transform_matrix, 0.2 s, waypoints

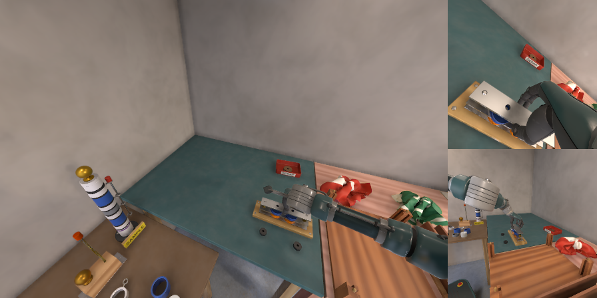R 530 -281 866, 0 0 -100, 90 -43 0, 36, tips 15 21 124, 23 71 125, 7 72 125, -10 42 56, -22 42 51. Base. Camera 141 -6 1453, 82 -1 -57, -2 -100 0
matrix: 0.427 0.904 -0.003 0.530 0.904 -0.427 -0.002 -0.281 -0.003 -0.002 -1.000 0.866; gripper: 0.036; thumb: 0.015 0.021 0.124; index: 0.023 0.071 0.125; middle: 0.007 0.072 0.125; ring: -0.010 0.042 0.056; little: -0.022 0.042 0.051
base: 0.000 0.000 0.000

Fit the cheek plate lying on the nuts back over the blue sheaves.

matrix: 0.426 0.905 -0.002 0.530 0.905 -0.426 -0.002 -0.281 -0.003 -0.001 -1.000 0.860; gripper: 0.021; thumb: 0.017 0.049 0.116; index: 0.022 0.057 0.121; middle: 0.006 0.058 0.120; ring: -0.010 0.042 0.057; little: -0.021 0.041 0.052
